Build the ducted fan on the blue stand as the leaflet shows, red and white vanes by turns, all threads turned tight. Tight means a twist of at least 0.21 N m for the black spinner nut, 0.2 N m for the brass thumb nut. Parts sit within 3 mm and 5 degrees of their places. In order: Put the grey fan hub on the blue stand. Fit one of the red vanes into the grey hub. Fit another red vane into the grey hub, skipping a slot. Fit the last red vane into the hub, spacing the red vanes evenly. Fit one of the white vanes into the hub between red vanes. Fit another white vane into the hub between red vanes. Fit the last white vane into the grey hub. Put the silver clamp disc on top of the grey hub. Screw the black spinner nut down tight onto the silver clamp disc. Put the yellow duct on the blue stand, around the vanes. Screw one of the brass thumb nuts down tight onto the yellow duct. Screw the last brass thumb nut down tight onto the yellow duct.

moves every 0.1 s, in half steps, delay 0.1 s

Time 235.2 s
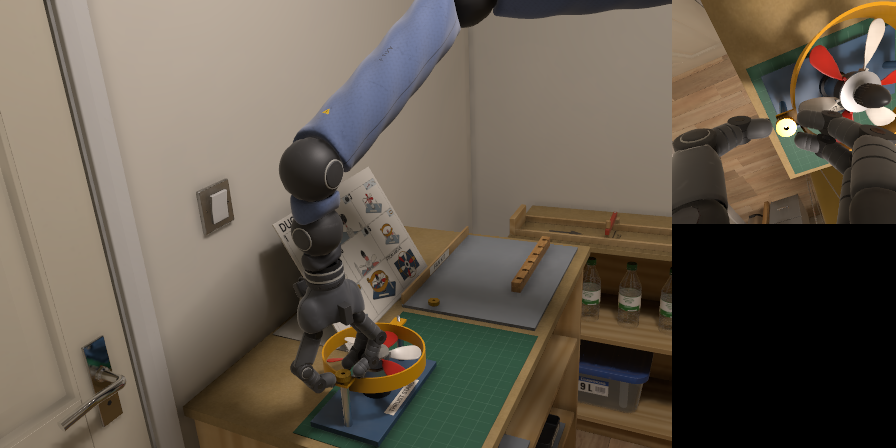C521 R489650473504600504568495573027t500475659i515524660m485524660e554504530

R504498497500390500500
R502496496500390500500
R504498497501390498500t500503500i500498500m500498500
R504498497501392498500t500505500i500495500m500495500e489454469
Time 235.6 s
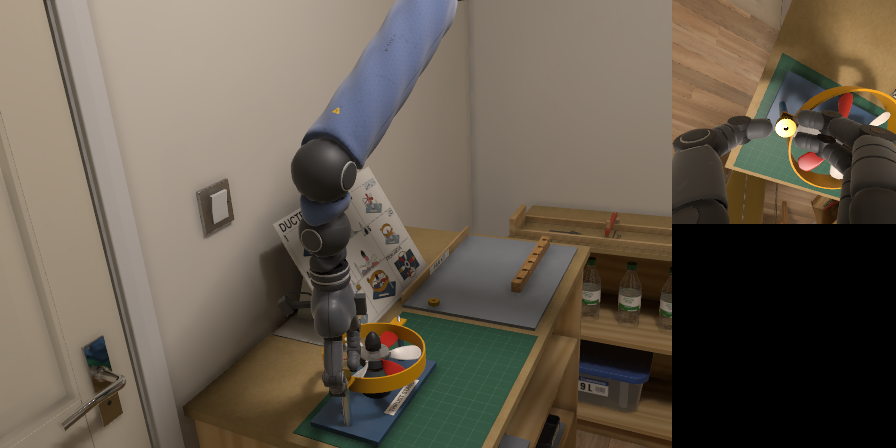C521 R490650473500600506493494600027t500475659i515524660m485524660e552493524

R504498497498392499500
R503498499498422499500t500504500i500495500m500495500
R503498499500466500500t500498500i500495500m500495500
Rt500498499i500501500m500499500
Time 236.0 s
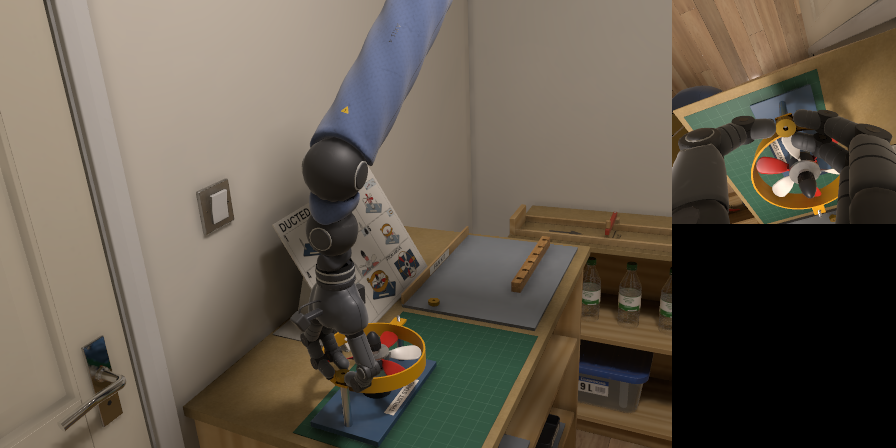C521 R490651473497600504435495575017t500479659i515519660m485519660e550486520

R501498498500500500500t500502498i500499499m500499499
Rt500506497i500497498m500497498
R502498496500502500500t500507497i500495498m500496498
R500498496500532500500t500505498i500497499m500496498e508542529
